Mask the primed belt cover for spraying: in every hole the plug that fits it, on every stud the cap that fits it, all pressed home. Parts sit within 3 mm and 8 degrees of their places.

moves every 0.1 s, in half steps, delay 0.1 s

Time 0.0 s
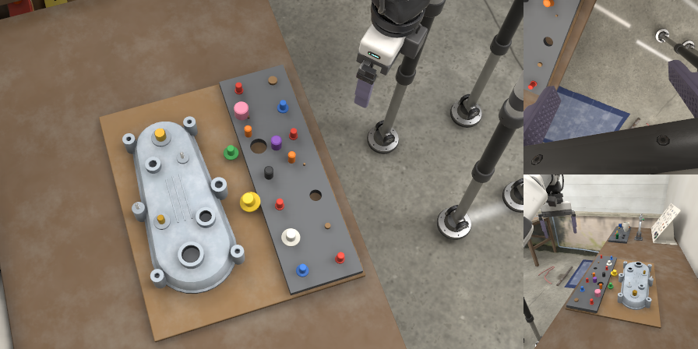C565 R547725397499600500551501586110e499691469

hold
B495500500
B481500500
B466500500
B457500500
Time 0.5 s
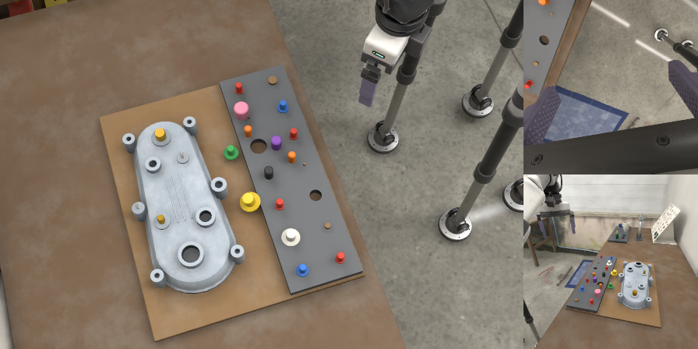C565 R552725400499600500551500586110e505691471

B460500500
B474500500
hold
hold
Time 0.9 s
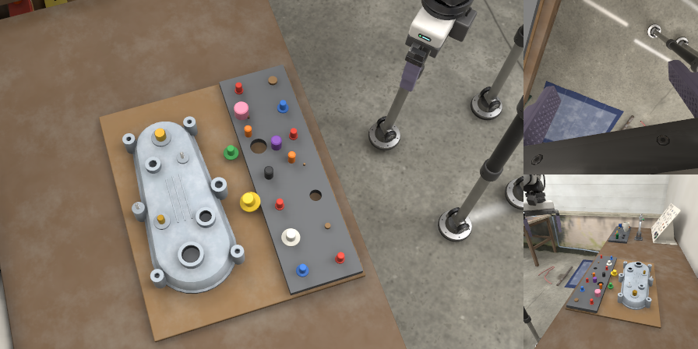C565 R564724404498600500551501586110e516691475

hold
hold
hold
hold
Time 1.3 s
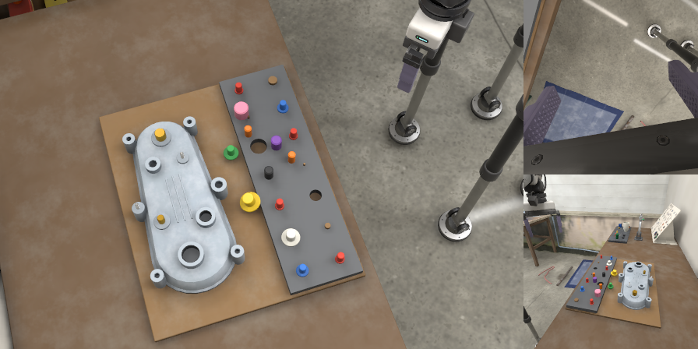C565 R563724404499600500551501586110e515691475

hold
R480500498497490503500
R460502492494476508493e498512520
R435510488492464513500e505504540
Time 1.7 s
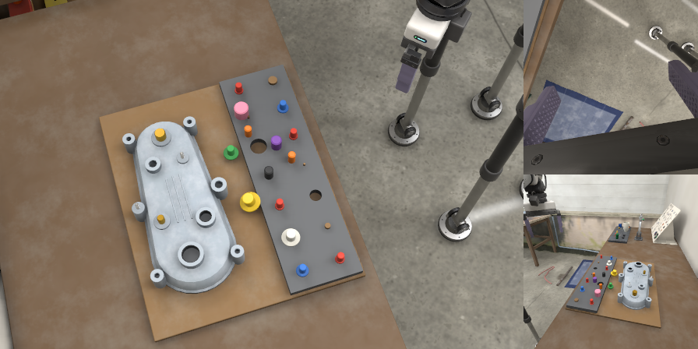C565 R559725403497600498545503589110e515693476

R420518487491454518464e506510549
R405532487490444522500e506524555
R398546483492436526460e505534559
R398562485494432532460e501550554
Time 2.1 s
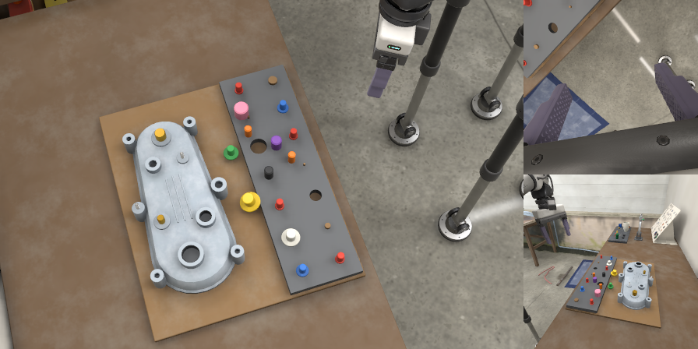C565 R541731401485598488508513599070e516697487

R406574485494432534460e497570547
R420586487497434535471e497578543
R434592486499438536500
R454586488501446534500
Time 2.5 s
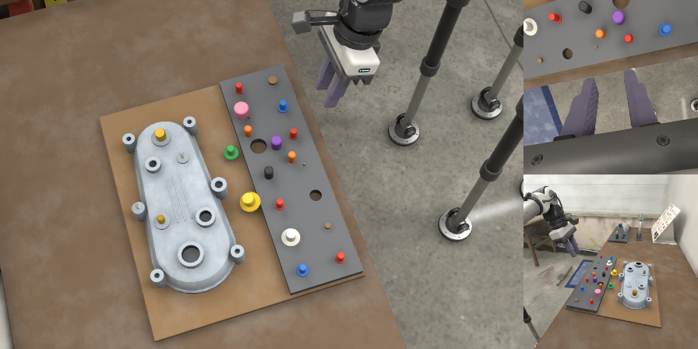C565 R525748398471593477461511591027e516711496

R469576489501454529500
R481560494501466523500
R490544495502476518500
R497522497
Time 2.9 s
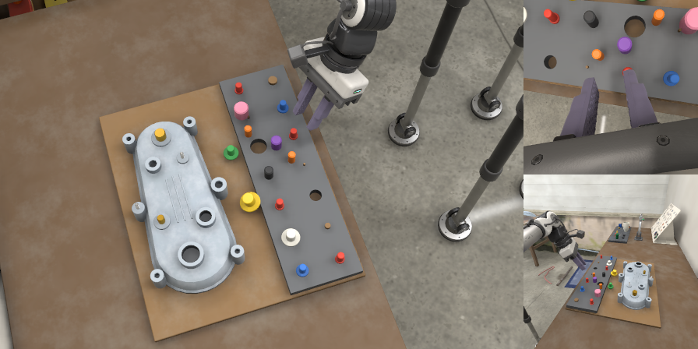C565 R520760396463587469437501578027e517720500

R500508500499496504500
hold
R500500500
hold
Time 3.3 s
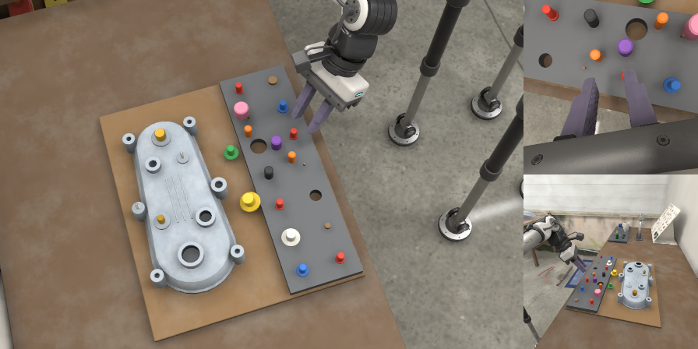C565 R520761396462587468436500577027e517720501

hold
hold
R499500498
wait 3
R493504485
R486512469
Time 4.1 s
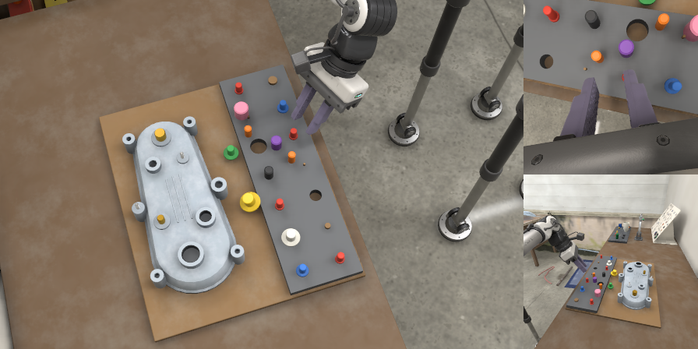C565 R520761396462587468436500577027e517720500

R480528458
R480542458
R481546468
R486544482
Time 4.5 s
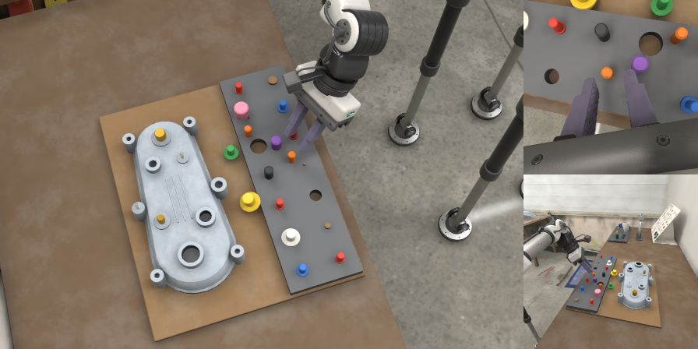C565 R516768388462587469436500577027e514724492

R491534492
R494522496
hold
hold
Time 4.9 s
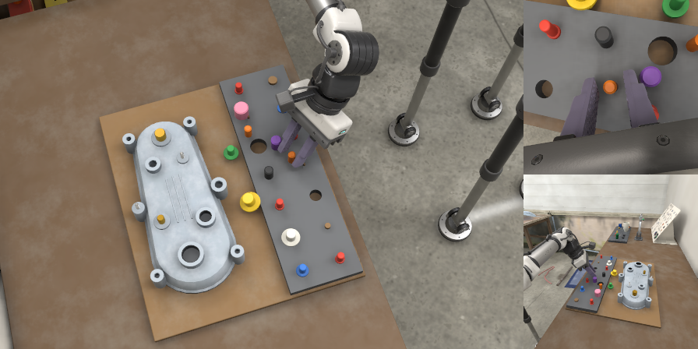C565 R514774386462587469436499577027e513727492

R500500500
R500500500499500498482e501494502
hold
R498500501500500500500
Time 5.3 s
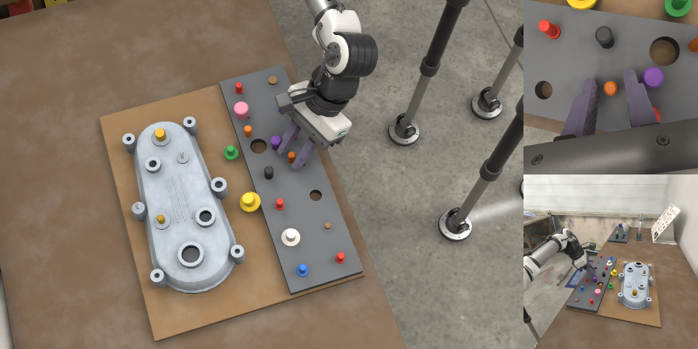C565 R514774386462587468436500577020e513726492

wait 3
R500500500500500500497
hold
hold
R500484500
R496466501
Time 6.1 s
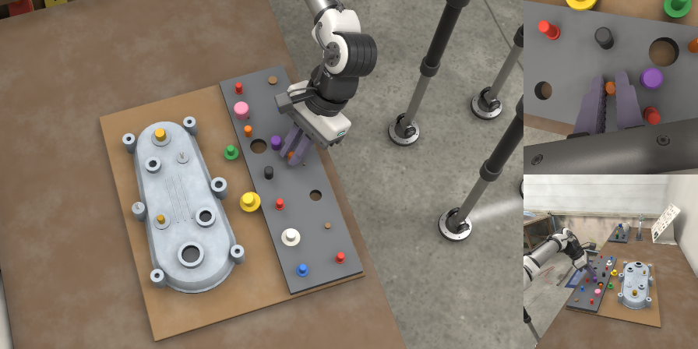C565 R514774386462587468436500577012e513725492

R479448501500502500500
R456440502500504500500
R425446502500508500500
R400460504500514500500
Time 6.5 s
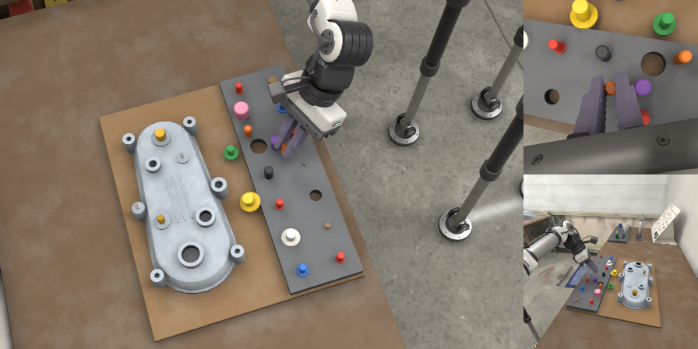C565 R508764386461587469437500578012e514720493

R384478505500516500500
R382488505500516500500e499494496
R392496504498514501500e498498494
R408498503499512503500e497498491
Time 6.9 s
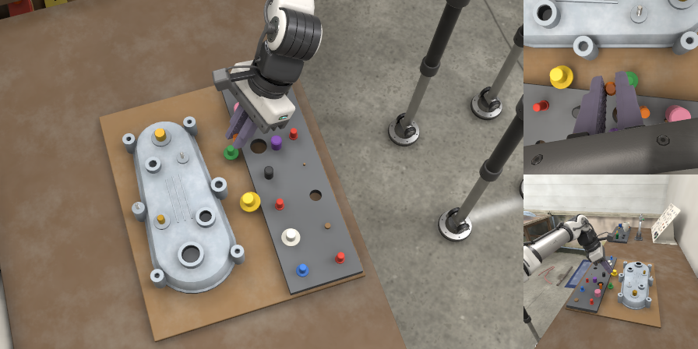C565 R485759388459587474446500584012e514719492

R434502503
R454502502
R477504501
hold
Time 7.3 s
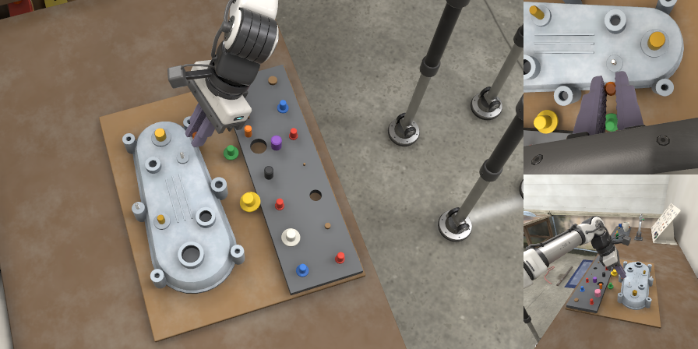C565 R472760389457587475450500586012e513720491

hold
hold
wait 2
R503500501
hold
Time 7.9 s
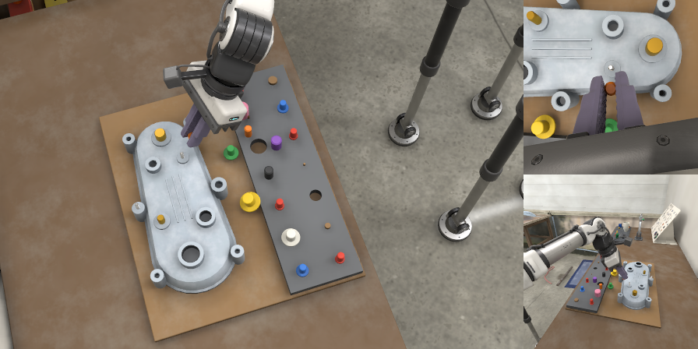C565 R472760389457587475450500586012e513720491

hold
hold
R489502493
R477506487
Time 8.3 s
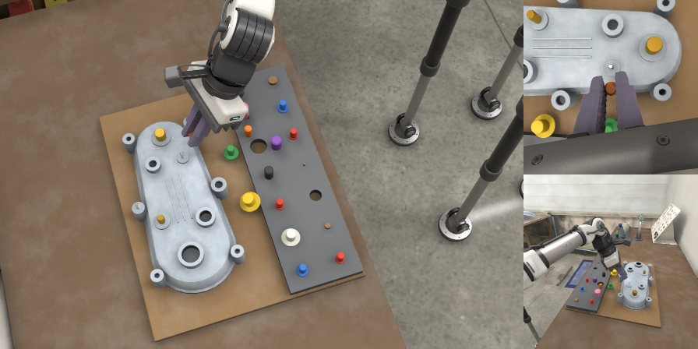C565 R472760388457587475450500586012e513720491

R472512484499502498500
R477518487499502498494
R485518492500500500494
R492516496501500502494
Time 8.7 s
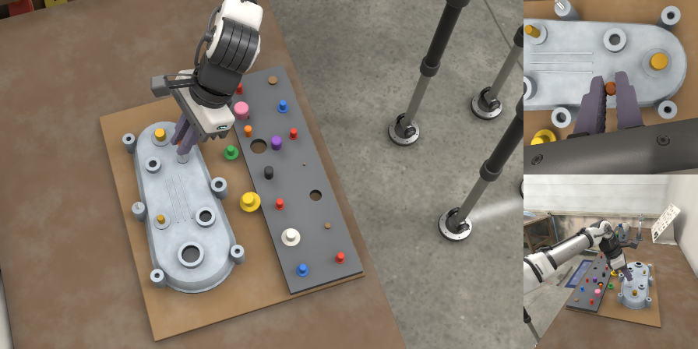C565 R467763386458587475450500587012e512722488

R497514499
R500518500500500500500
R500522500
R500524500
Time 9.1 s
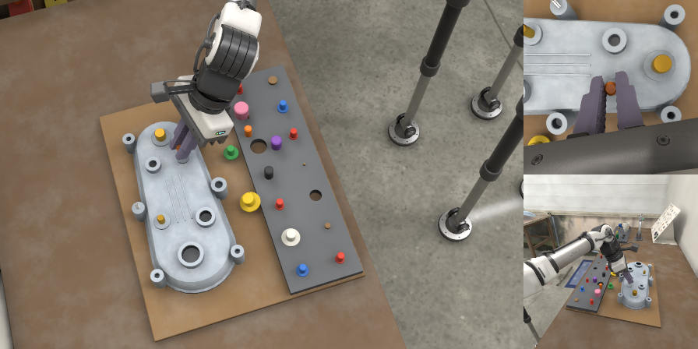C565 R467767386457587475450500587012e512724488

R500522500
R500518500501500497500
R498524501503500495500
R498532501504500494500
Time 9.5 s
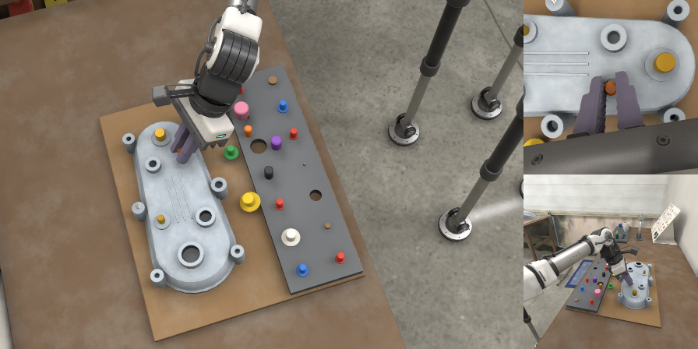C565 R467769385457587475450500587012e512725487

R498534501
R498530501
R498516501501500497500e499496498
R498502501500500500500
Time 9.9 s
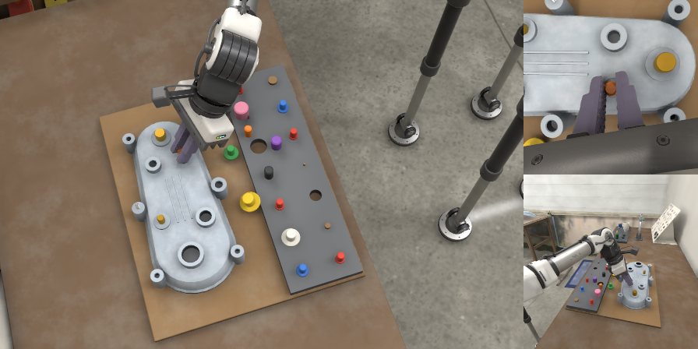C565 R467769385457587475450500586012e512725487

R500498500
hold
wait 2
R498498501500500500511
hold
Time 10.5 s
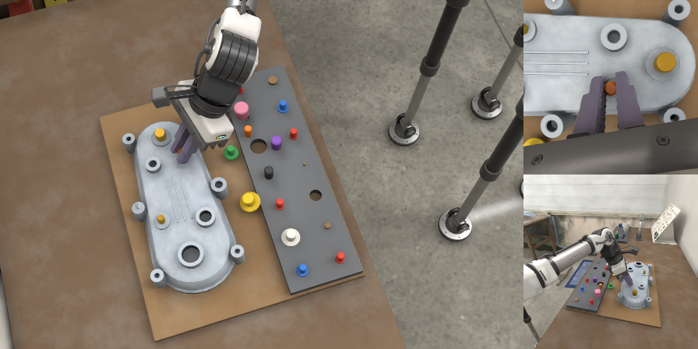C565 R467769385458587476450500586012e512724487

hold
hold
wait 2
R502498499
R503486501
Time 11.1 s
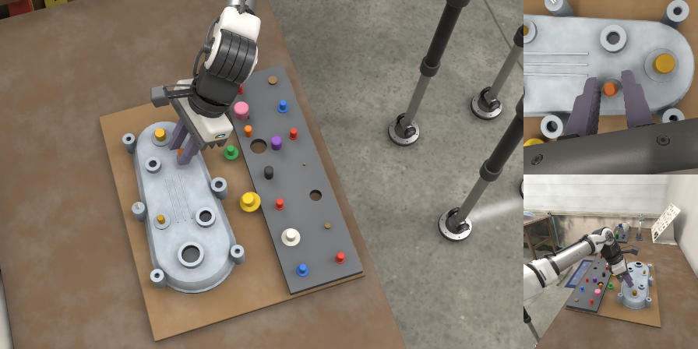C565 R467769386457587476450500587023e512724488

R507472502
R527464510
R552466517501498502504
R576484525501496504500
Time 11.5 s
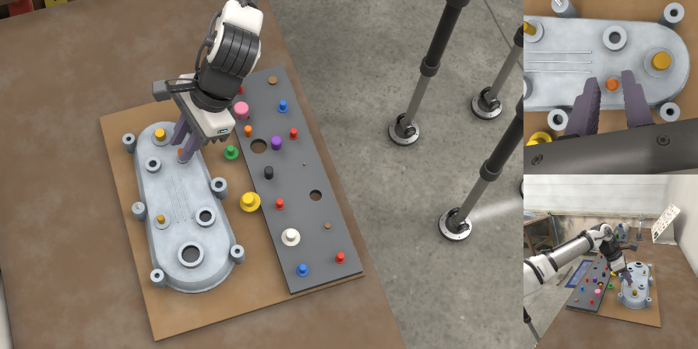C565 R470763387457587475450500586023e513721490

R588504530503494503500e514490537
R583522529503496503500
R569530524503496501500
R547528516
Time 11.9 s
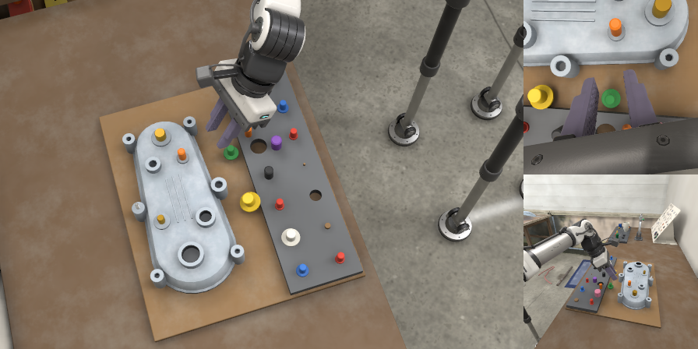C565 R487764392455586475447497585027e515721497

R529524511
R515514506500500500500
hold
hold
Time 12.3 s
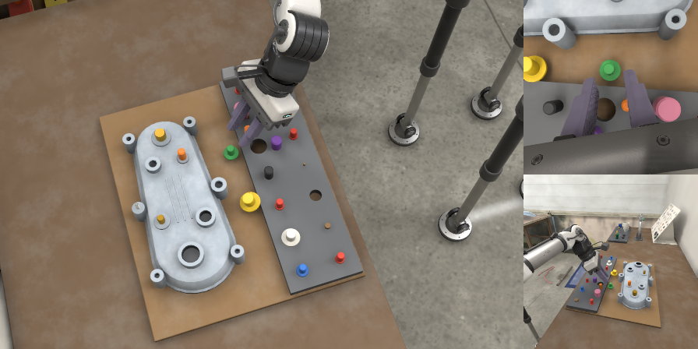C565 R492768394456586475446497584027e516723499

hold
hold
R489510493
R480522485497500499500
R478534484497500497500
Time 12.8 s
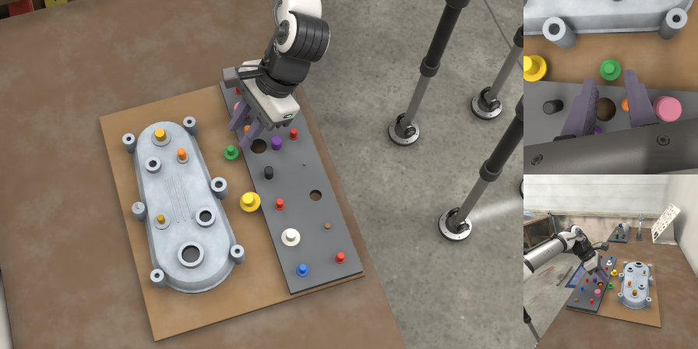C565 R491769393456586475446497584027e516724498

R482538489
R489530493
R494520496
R497510499
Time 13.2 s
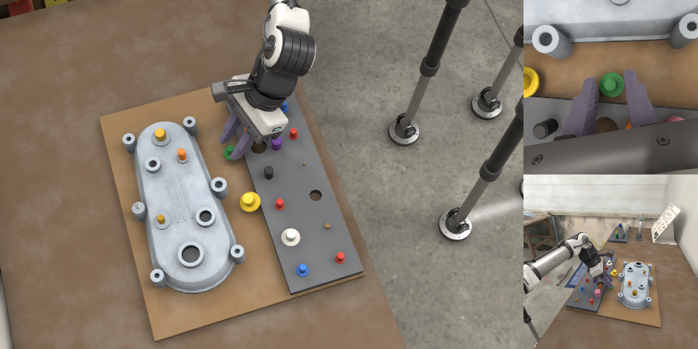C565 R488775391457586474446499584027e515728496

hold
hold
R500500500500500500473
hold
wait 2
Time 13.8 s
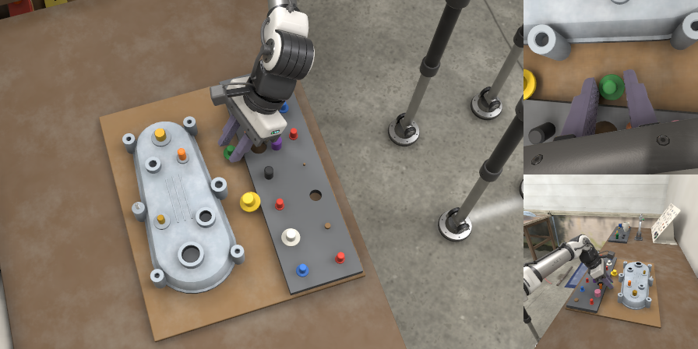C565 R488776391457586474446499584027e515728496

hold
hold
hold
hold
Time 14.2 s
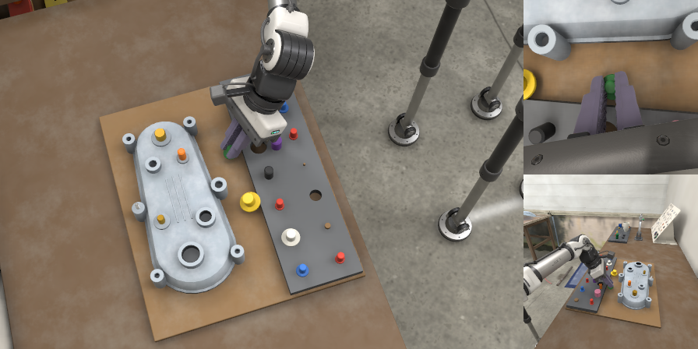C565 R488776391457586474446499584011e515728496

R500488500
R499472498
R499452492500498500500
R498440482
R494440458498492501500
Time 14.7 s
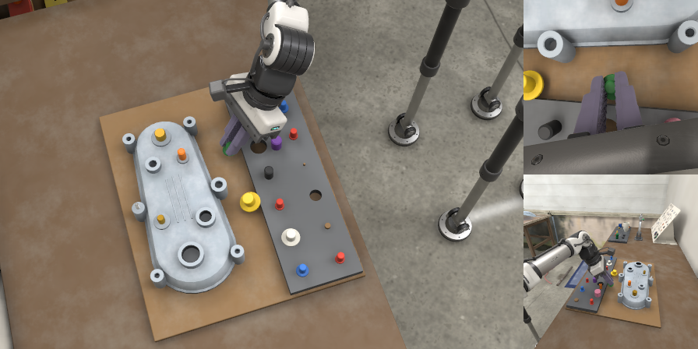C565 R487770390457586473446499584011e514724495

R491450434498488501500
R489466415498486501500e480476433
R487480410498486501500
R487492416498488501500
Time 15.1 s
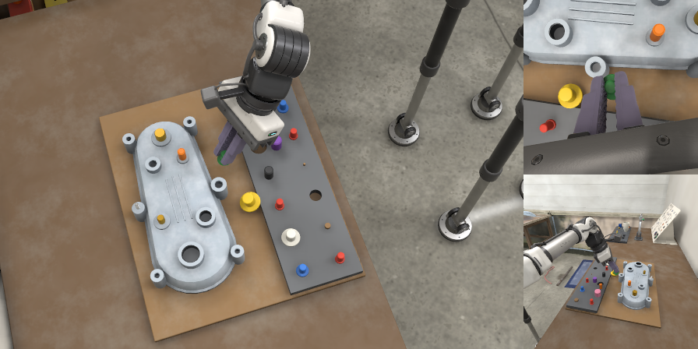C565 R485761376459586470439499580011e511719482

R489498428498490501500
R491502448498494501500
R495502466
R498502482
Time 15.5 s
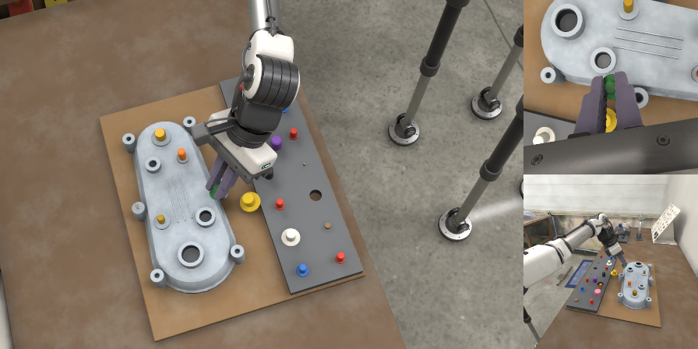C565 R483761363461586467435500576011e509720472

hold
hold
hold
R489502493
R480506484
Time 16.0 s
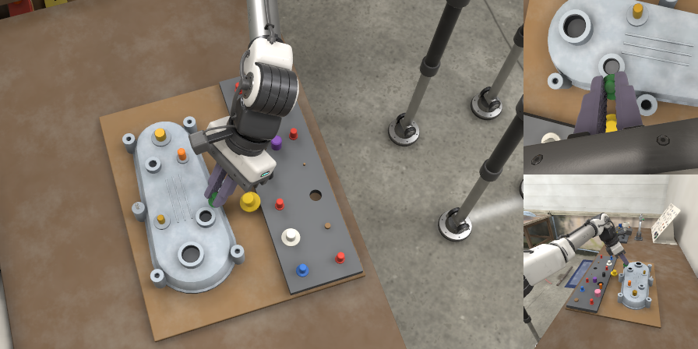C565 R483761361461586466435500576011e509720470

R476510478
R479514482
R486516490
R494516496
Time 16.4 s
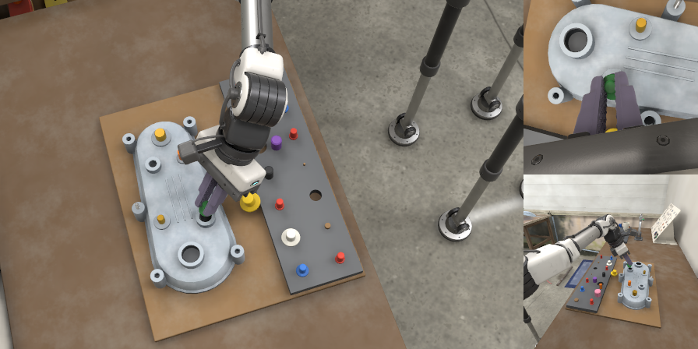C565 R478763358461586466435500576011e508722467

R497516499498500501500
R500518500
R500522500500500500500
R500530500503500497500
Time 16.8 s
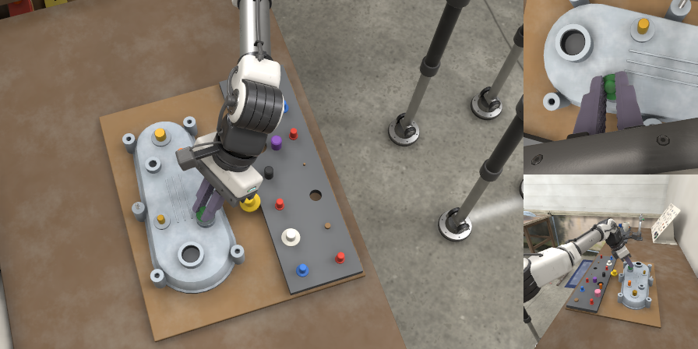C565 R478766358461585466435500576012e508724467

R498532501
R498542501504500494500e499508496
R498544501e501508496
R498538501
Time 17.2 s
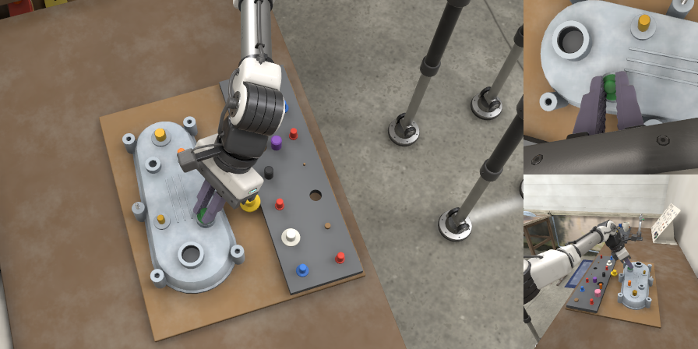C565 R478768357461585466435500576012e508724467

R498520501503500497500
R500502500500500500500
R500498500
hold
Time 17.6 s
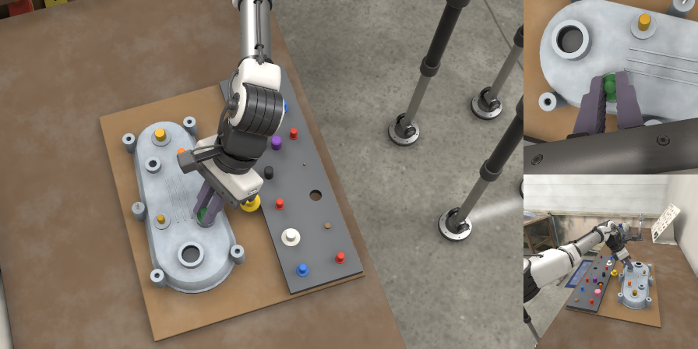C565 R478768357461585466434500576012e508724467

hold
hold
R498498501500500500512
hold
hold
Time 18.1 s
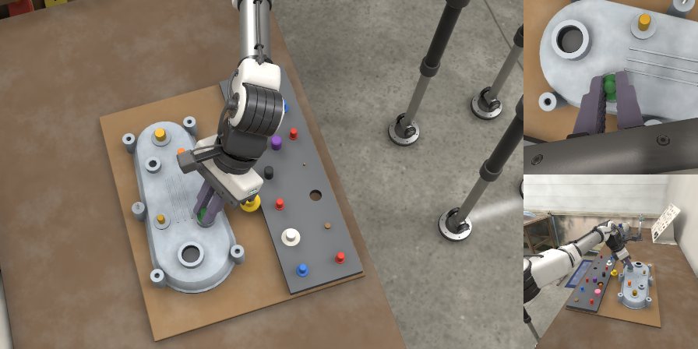C565 R478768357461586466434500576017e508724467

R501500502
R503498501
R502486499
R505472503
